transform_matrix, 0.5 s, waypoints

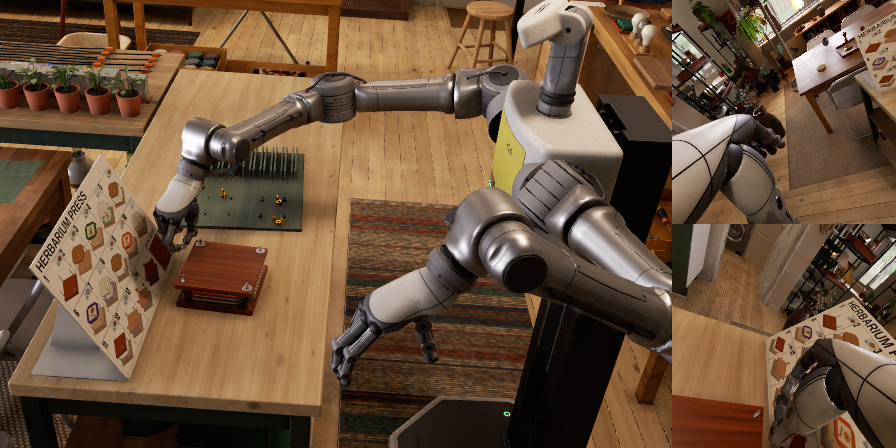R 779 30 150, 0 0 -100, 51 86 0, 4, tips 17 37 122, 19 67 123, 7 48 70, -11 45 62. L 403 616 408, 0 0 -100, -97 -26 0, 104, tips 9 10 133, 25 -112 135, 6 -113 135, -11 -113 131. Base. Camera 506 1358 1107, -3 -83 -55, -100 0 6
right matrix: -0.859 0.512 -0.005 0.779 0.512 0.859 0.003 0.030 0.006 0.001 -1.000 0.150; gripper: 0.004; thumb: 0.017 0.037 0.122; index: 0.019 0.067 0.123; middle: 0.007 0.048 0.070; ring: -0.011 0.045 0.062
left matrix: 0.262 -0.965 -0.001 0.403 -0.965 -0.262 -0.005 0.616 0.004 0.002 -1.000 0.408; gripper: 0.104; thumb: 0.009 0.010 0.133; index: 0.025 -0.112 0.135; middle: 0.006 -0.113 0.135; ring: -0.011 -0.113 0.131
base: 0.000 0.000 0.000

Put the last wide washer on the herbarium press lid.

right matrix: -0.872 0.490 0.000 0.781 0.490 0.872 0.009 0.039 0.004 0.007 -1.000 0.129; gripper: 0.001; thumb: 0.018 0.042 0.120; index: 0.019 0.062 0.122
left matrix: 0.253 -0.968 0.000 0.403 -0.968 -0.253 -0.004 0.615 0.004 0.001 -1.000 0.408
